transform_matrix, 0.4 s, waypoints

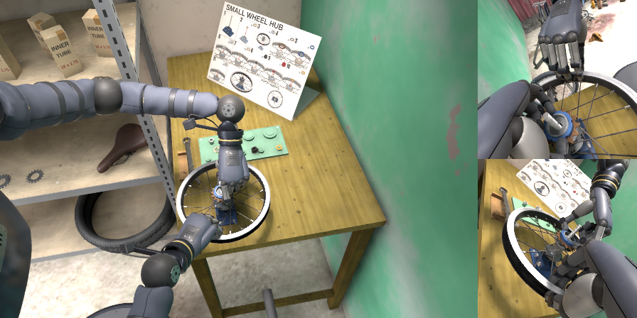R 409 161 79, 19 29 -94, 51 79 34, 9, tips 15 33 124, 20 57 126, 4 58 125, -12 59 122, -28 54 109. L 475 261 97, -23 -3 -97, -4 100 -2, 23, tips 17 -21 107, 17 -73 108, 6 -45 62, -10 -43 56, -22 -42 51. Base. Camera 475 -289 897, 6 63 -77, 98 -17 -6
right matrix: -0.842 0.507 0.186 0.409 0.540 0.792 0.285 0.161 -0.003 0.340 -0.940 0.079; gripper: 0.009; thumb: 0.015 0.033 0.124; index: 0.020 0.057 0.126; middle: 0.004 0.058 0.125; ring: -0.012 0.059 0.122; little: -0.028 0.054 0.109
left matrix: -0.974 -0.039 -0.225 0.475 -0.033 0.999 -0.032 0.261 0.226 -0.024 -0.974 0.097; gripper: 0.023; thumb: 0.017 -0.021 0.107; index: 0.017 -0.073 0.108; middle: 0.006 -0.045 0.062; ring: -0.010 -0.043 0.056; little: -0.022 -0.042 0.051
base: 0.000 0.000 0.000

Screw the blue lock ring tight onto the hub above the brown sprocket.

right matrix: -0.842 0.507 0.185 0.409 0.540 0.792 0.285 0.162 -0.002 0.340 -0.940 0.079; gripper: 0.000; thumb: 0.016 0.054 0.116; index: 0.020 0.043 0.121; middle: 0.004 0.052 0.122; ring: -0.012 0.058 0.121
left matrix: -0.974 -0.042 -0.224 0.475 -0.036 0.999 -0.034 0.261 0.225 -0.025 -0.974 0.097; gripper: 0.020; thumb: 0.017 -0.020 0.107; index: 0.017 -0.074 0.108; ring: -0.011 -0.044 0.055; little: -0.021 -0.041 0.052
